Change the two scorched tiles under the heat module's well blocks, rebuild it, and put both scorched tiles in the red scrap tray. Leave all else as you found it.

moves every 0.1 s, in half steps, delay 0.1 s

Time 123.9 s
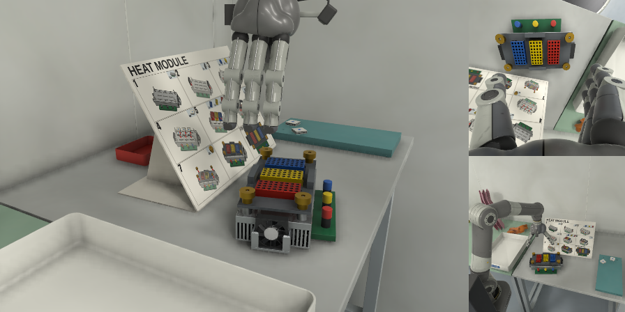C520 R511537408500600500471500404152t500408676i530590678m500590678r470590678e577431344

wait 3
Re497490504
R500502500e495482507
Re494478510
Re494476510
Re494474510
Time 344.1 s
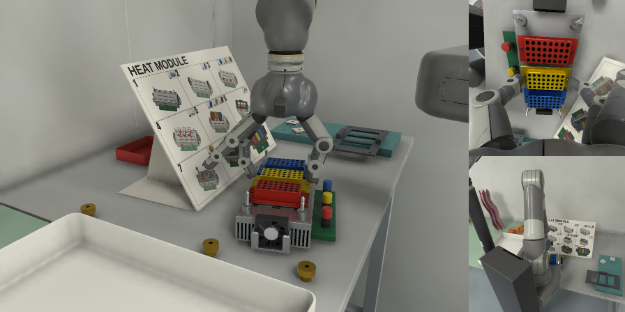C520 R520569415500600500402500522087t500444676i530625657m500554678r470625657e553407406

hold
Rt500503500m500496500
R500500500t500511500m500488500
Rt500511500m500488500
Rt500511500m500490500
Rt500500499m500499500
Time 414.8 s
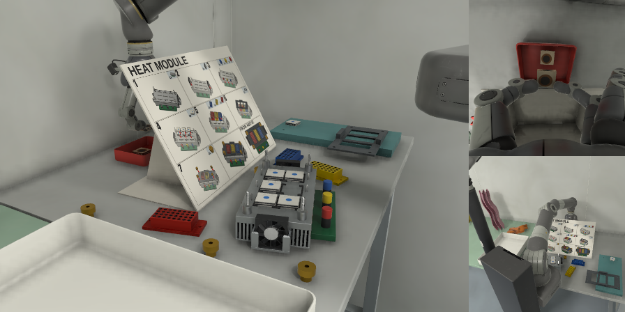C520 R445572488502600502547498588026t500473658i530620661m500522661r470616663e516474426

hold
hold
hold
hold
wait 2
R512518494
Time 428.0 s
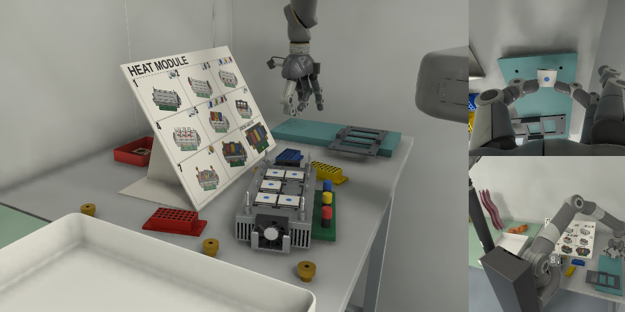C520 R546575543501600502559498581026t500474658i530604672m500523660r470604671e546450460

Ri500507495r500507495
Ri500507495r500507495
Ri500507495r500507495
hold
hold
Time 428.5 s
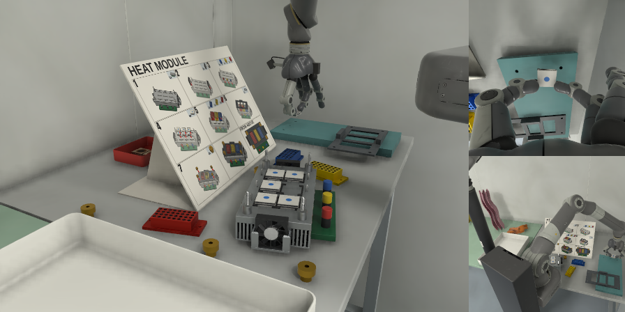C520 R546575543501600502559498581026t500474658i530614665m500523660r470614665e546450460

R499476494
R497454481
R494452452500496500500
R489466420500492500500
R484482403499490498500
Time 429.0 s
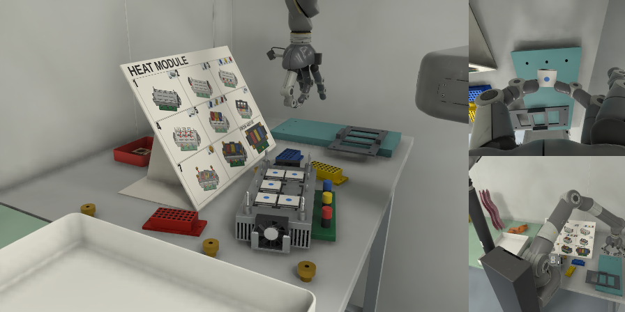C520 R544566533501600502556498583026t500474658i530615664m500523660r470615664e545439451

R484494394499490498500
R484500394499492498500e485454436
R484500394499492498500e488458437
R485500395497490499500e496460439
R485500395498490501500
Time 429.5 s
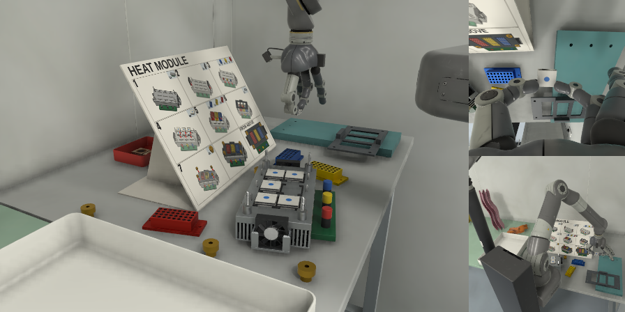C520 R540565504501600503549497587026t500474658i530615664m500523660r470615664e543425433

R485500395498490501500
R484500394499490498500
R484502394499492498500
R484500394497492499500
R485500395497490499500
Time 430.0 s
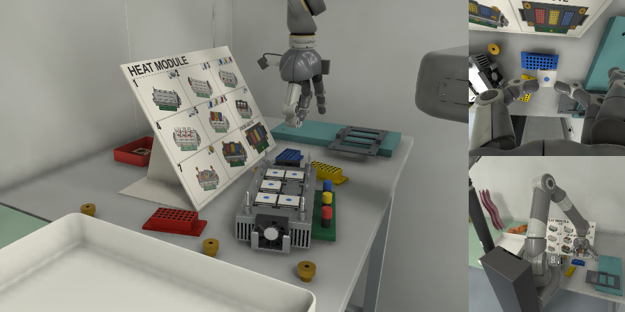C520 R536565474501600503541497591026t500474658i530615664m500523660r470615664e545415416

R485500395500490500500
R483500395500490500500
R484500394497490499500
R484500394497490499500
R484500396498490501500
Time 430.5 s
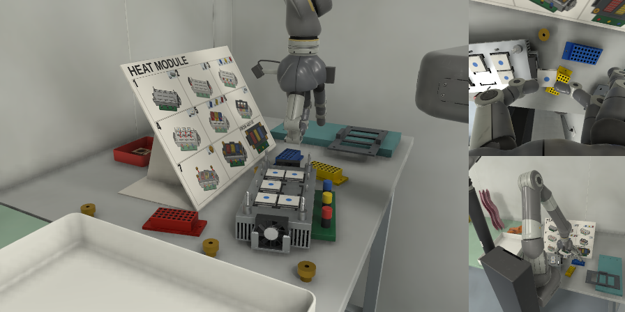C520 R532565445501600503532497595026t500474658i530615664m500523660r470615664e549409400

R485500395500490500500
R485500395499490498500
R484502396497492499500
R485506404498492501500
R491522437498494501500
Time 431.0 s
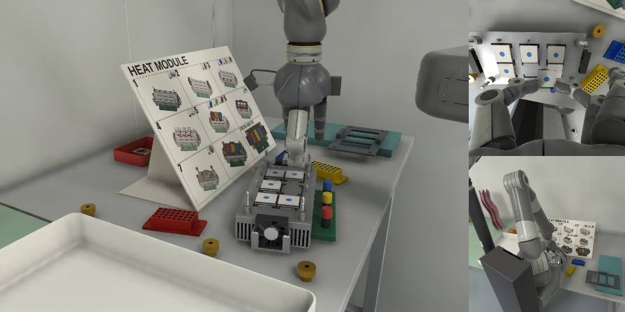C520 R528566417501600503524497597026t500474658i530615664m500523660r470615664e553406384

R496536470e470520499
R499526494e475516508
R500508500e493504508
Re501498506
hold
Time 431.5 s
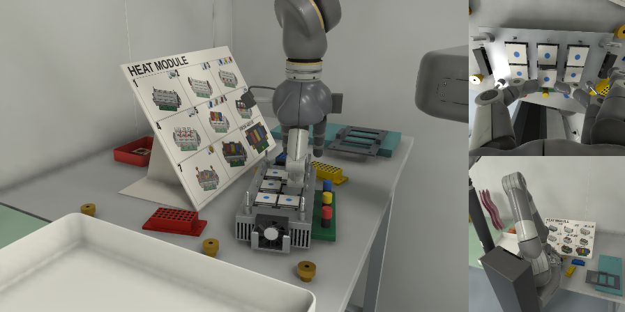C520 R528571413501600502523498597026t500474658i530615664m500523660r470615664e549409384

hold
hold
hold
hold
R501510502
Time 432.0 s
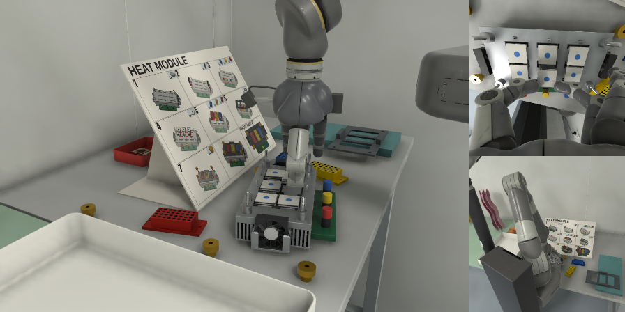C520 R528571413501600502523498597026t500474658i530615664m500523660r470615664e549409384

R503520501
R500520500
R500514500
R500512500
R500510500
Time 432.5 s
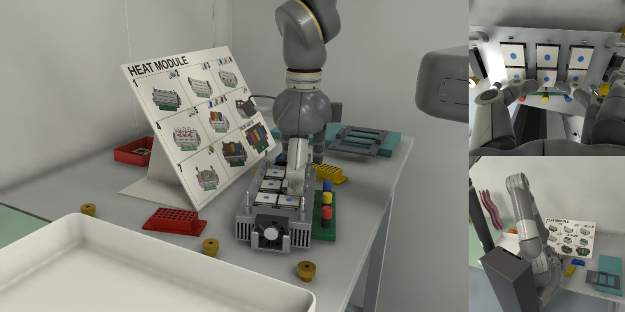C520 R528576413501600502523498597026t500474658i530616664m500523660r470615664e545412388

R500506500500498500500i500507495r500506496
Ri500507495
Ri500507494r500506496
Rt500506497i500506495r500505495
Rr500505496
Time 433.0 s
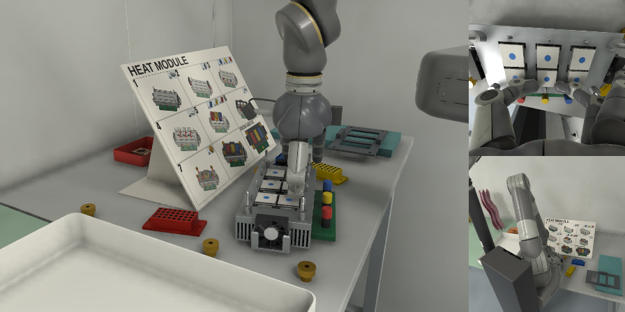C520 R528576413501600502522498598026t500474658i530625657m500523660r470623658e544412389

Ri500502498
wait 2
Rt500503498m500493497r500501499
Rt500501500m500499500r500499501
R500500500t500498500m500502500
Rt500497500m500503500
hold
Rt500497500m500502500
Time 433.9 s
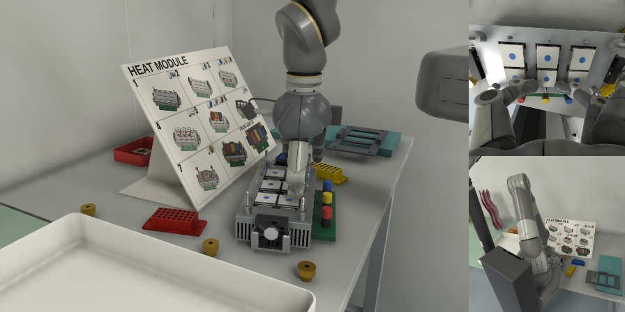C520 R528576413501600502522498598029t500472658i530626655m500524660r470623659e544412389

hold
hold
Rt500498501
hold
Rt500498501
R500500500
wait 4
R500484500
R500468500
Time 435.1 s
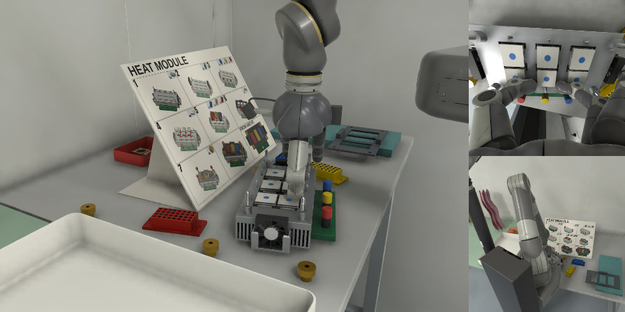C520 R528575413501600502522498598033t500470658i530626655m500526661r470623659e546411387

R502454499t500501500i500500501m500501500r500501499
R500448500t500502500i500499501
R500454500i500498502
R501468502r500502498
R501484502t500501499i500502498m500500499
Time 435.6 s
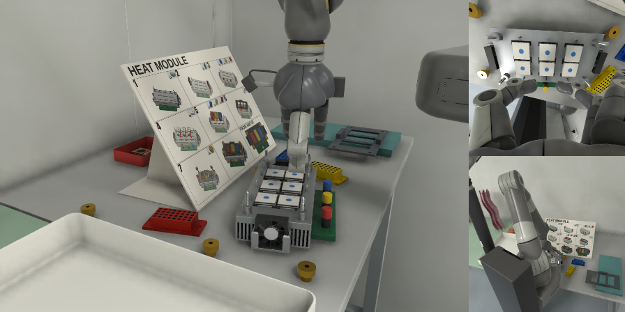C520 R528563413500600502522498598032t500471658i530623658m500527661r470622659e557405380

hold
Rr500503497
hold
Rt500500501m500500501
Rt500493508m500507507
Rt500475518i500502498m500527518
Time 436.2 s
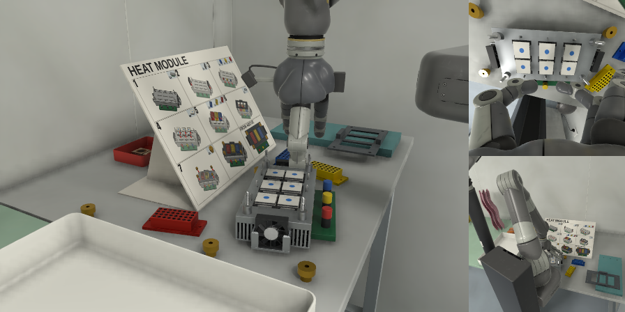C520 R528562413501600502522498598032t500472658i530623658m500527660r470622659e557405379

Rt500454520m500549519r500504496
Rt500445511m500554510
Rt500462503
Rt500477497m500519497
Rt500489497i500503497
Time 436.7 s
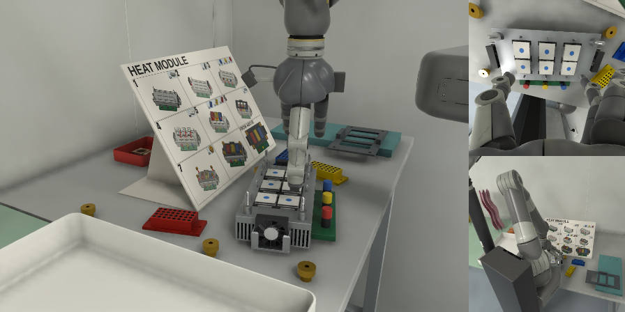C520 R528562413501600502522498598148t500415678i530623659m500587679r470622659e557405379

hold
R500496500t500501499i500502498m500496500r500502498
R501482506498502501500t500511500m500488500
R502468517496502502500m500488500
R505476549496506502500t500510499m500489499r500503497
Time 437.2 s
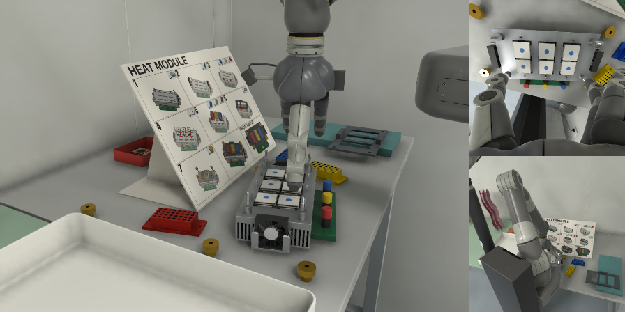C520 R528560414500600501523499597144t500415677i530622660m500582679r470621660e561402381

R506492582497510499500t500508499m500489499
R507500602499510498500t500507500m500489500
R507500606500512500500t500506500m500488500
R508500606500512500500t500507499m500487500
R508500606502512499500t500507499m500488500
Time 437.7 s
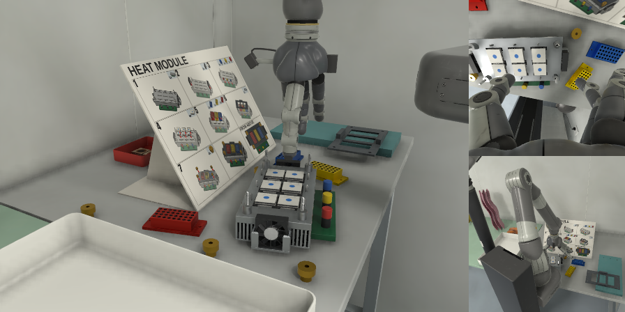C520 R529557438500600499532501595115t500426676i530622660m500565678r470620661e554405394

R507500606502512499500t500508499m500495500
R508502606503512501500t500509500m500495500
R508510604503512501500t500509500
R507522597500512500500t500510500
R505548580500510500500t500502500i500502498m500493500
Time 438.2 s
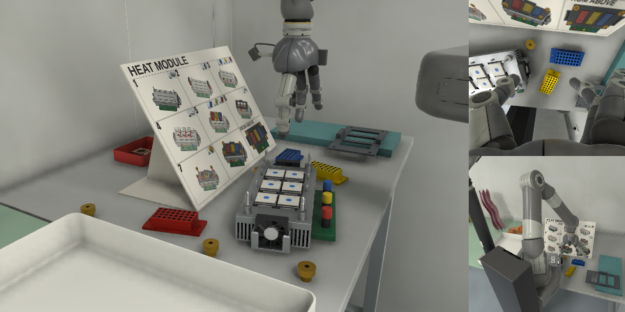C520 R531559467500600500542500591094t500438676i530622660m500555678r470620661e546413411

R505570558503508501500t500512500i500499500m500476497r500501499e457556562
R503568532503504501500t500502500i500503497m500501500r500504496
R501554511m500503500
R500528500t500499500i500508493m500513501r500503497
R499508498i500505496r500503497
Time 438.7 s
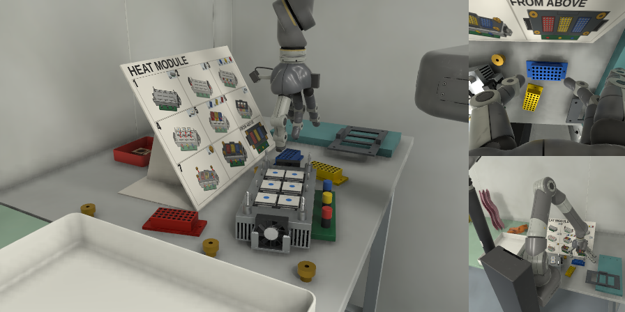C520 R532575478501600499546500589082t500444676i530620661m500549678r470620662e538425422

Ri500505496r500503497
Ri500501499m500502500r500503497
Rr500503497
Ri500501499
hold
Ri500502498
Rr500506495
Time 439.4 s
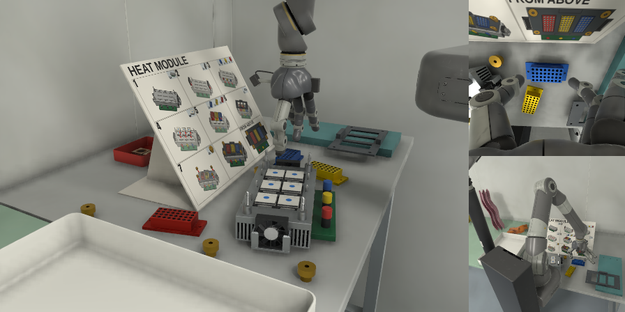C520 R532575478500600500546500589087t500443676i530623658m500554678r470615665e538424422

hold
R500504500
R500520500r500505496
R500534500r500505496
R501536502r500505496
R500528500r500504496
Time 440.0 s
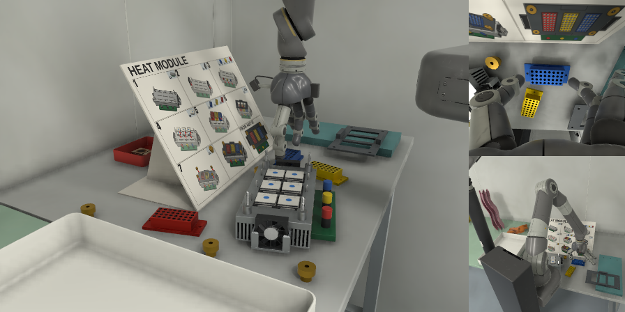C520 R532580478500600500546500589087t500444676i530623659m500554678r470621660e536428426

R502514499r500503497
hold
hold
R500500500
Rt500504500i500502498m500495500
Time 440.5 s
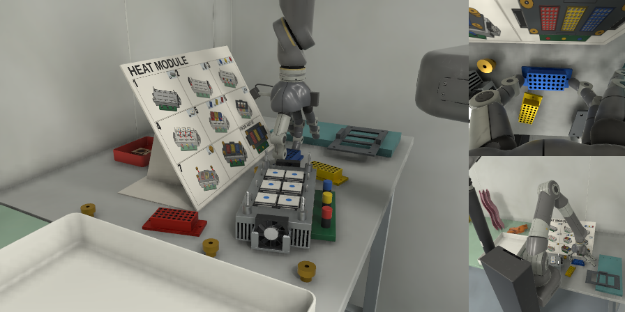C520 R532583478500600500546500589087t500444676i530623659m500554678r470624657e536429427

Rt500512500m500488500
Rt500512500m500488500
Rt500512500m500495500
Rt500502500i500502498m500494500r500499501
Rt500507499i500499501m500485498r500493506
Rt500512498i500495504m500475496
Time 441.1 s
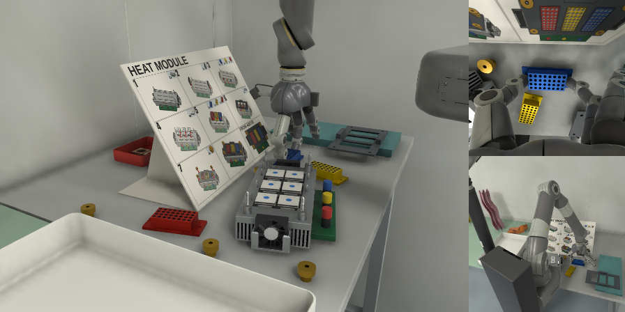C520 R532583478500600500546500589070t500452676i530621660m500546678r470624657e536429427

Rt500513498i500492506r500492506
Rt500516497i500491507m500475495r500492506
R499492498i500492506r500492506
R500484500i500492505r500492505
R500476500i500495503r500492505
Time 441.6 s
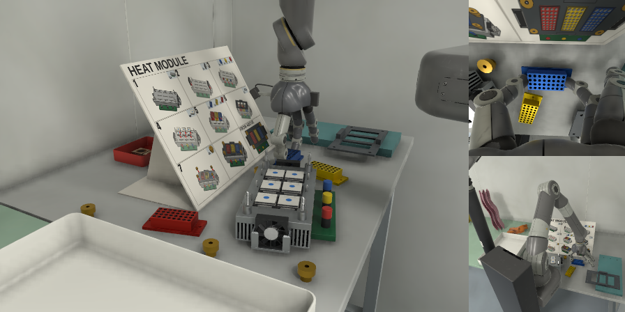C520 R532582478500600500546500589068t500453676i530611668m500544678r470612667e536428426

R500476500i500496502r500492505
R500482500i500494503r500492505
Rr500492505
Ri500494503r500494503
Ri500494503
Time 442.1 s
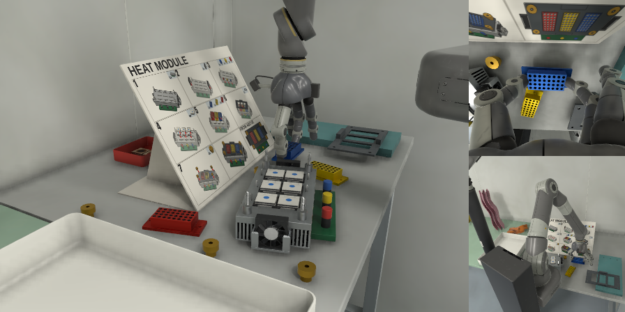C520 R532578478500600500546500589068t500453676i530602673m500544678r470600674e537426424

R500496500
R500478500500498500500i500495502r500498501
R498456496500496500500
R497434486500484500500
R496422470500470500500
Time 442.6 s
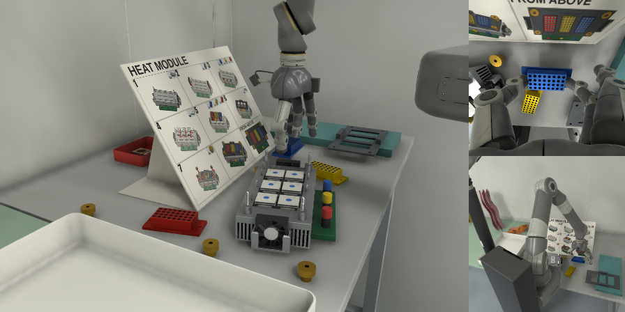C520 R531572477500600500544500590068t500453676i530595676m500544678r470596676e541420419

R493426450500448500500
R490440431499428498500
R486462420499414498500
R483480412499406498500
R484490410499406498500
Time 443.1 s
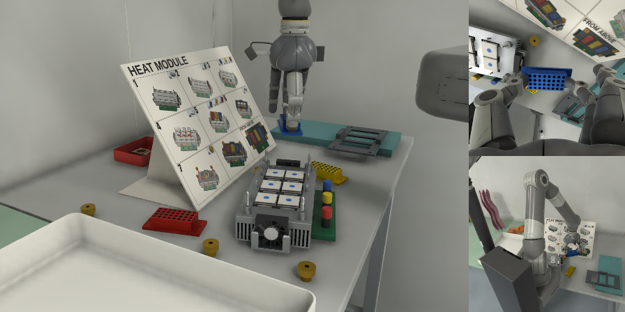C520 R529556460500600501482499598068t500453676i530595676m500544678r470596676e556405408

R484496410499406498500e529480474
R484500412497406499500e524484477
R485502413497408499500
R487516421498416501500
R489532434500430500500
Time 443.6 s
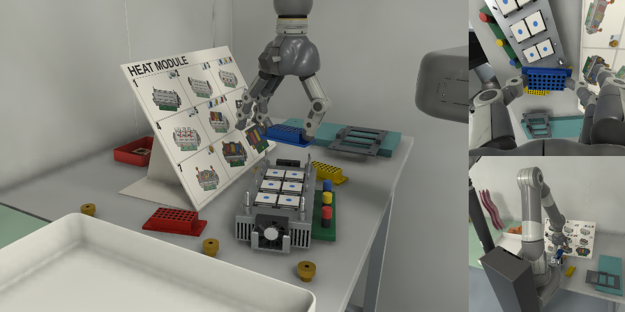C520 R525556436500600500412500547068t500453676i530595676m500544678r470596676e562402402

R493542459500458500500
R496540484498486501500
R502524499
hold
hold
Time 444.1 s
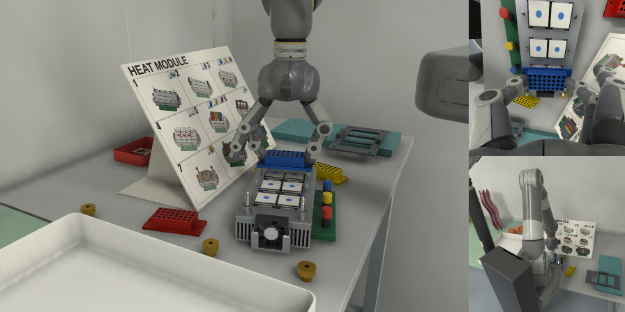C520 R523565428500600500402500522068t500453676i530595676m500544678r470596676e556405405

hold
R500500500
hold
hold
hold
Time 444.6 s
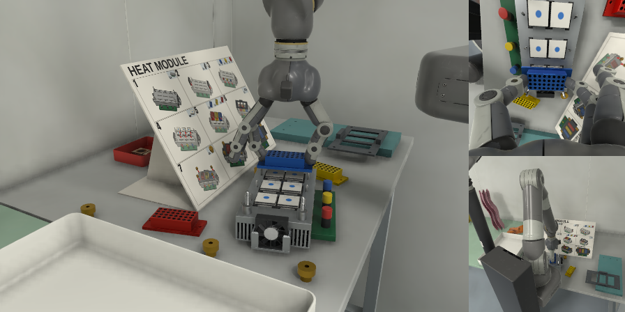C520 R524565428500600500403500523068t500453676i530595676m500544678r470596676e556405405

R500508500
R499518498
R499518498
R500514500
hold
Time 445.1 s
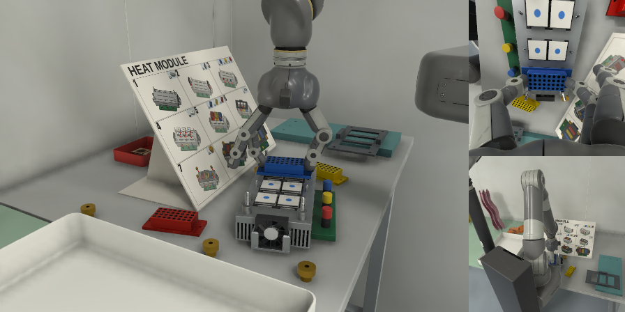C520 R523569428500600500403500523068t500453676i530595676m500544678r470596676e552408407

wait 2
R502500499t500512498m500481496r500499500
Rt500504499m500494499
Rt500499500m500501500r500501500
R499500498t500498500m500502500r500501500
Rt500497500m500503500
R500500500t500496500m500503500
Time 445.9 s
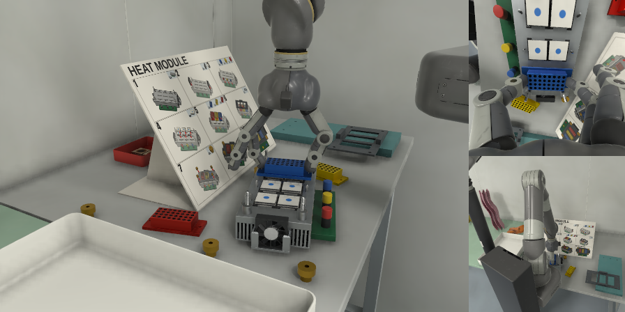C520 R523569428500600500403500523072t500451676i530595676m500547678r470596676e552408407

Rt500491500i500514492m500508500r500514492
Rt500493500i500520489m500507500r500521487
Rt500496500i500520488m500505500r500520487
Ri500517488r500514489
Ri500511491r500510492
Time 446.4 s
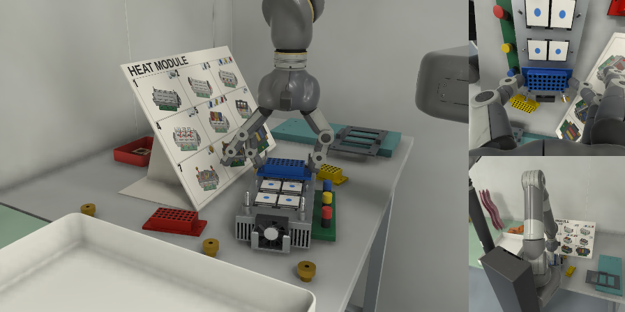C520 R523569428500600500403500523087t500443676i530614665m500554678r470616664e552408407

Ri500508494
R500498500i500504496r500505496
hold
hold
Ri500505496
